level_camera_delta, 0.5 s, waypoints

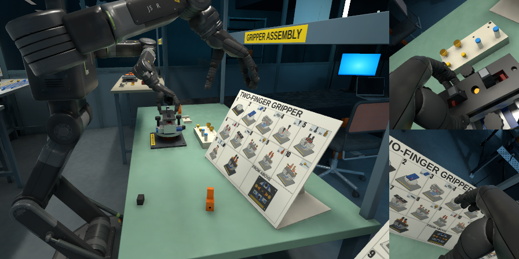R 93 100 607, 0 100 0, 98 0 20, 96, tips 15 -12 123, 21 106 124, 4 106 125, -13 107 122, -28 104 102. L -127 297 1026, 2 99 -11, -98 0 -19, 48, tips 15 -15 124, 23 -78 125, 6 -78 125, -10 -43 56, -22 -42 51. Base. Camera 429, 0 35 94, 100 0 0

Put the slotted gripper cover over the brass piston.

Rt500500500 L501504500499500500485t503465490i499518497m500516496r500501501l500500500 B500500500
